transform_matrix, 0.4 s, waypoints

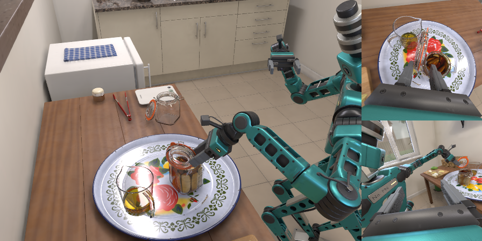R 321 -61 303, -35 93 -7, 94 35 -5, 94. L 465 483 191, 65 18 -73, 27 -96 0, 42. Camera 153 1156 821, 40 -73 -55, -88 -47 -1
right matrix: 0.022 0.936 -0.351 0.321 0.082 0.348 0.934 -0.061 0.996 -0.049 -0.070 0.303; gripper: 0.094
left matrix: 0.708 0.267 0.654 0.465 0.194 -0.964 0.183 0.483 0.679 -0.002 -0.734 0.191; gripper: 0.042

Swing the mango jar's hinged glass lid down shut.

left matrix: 0.734 0.263 0.626 0.469 0.202 -0.965 0.168 0.461 0.648 0.003 -0.761 0.185; gripper: 0.066
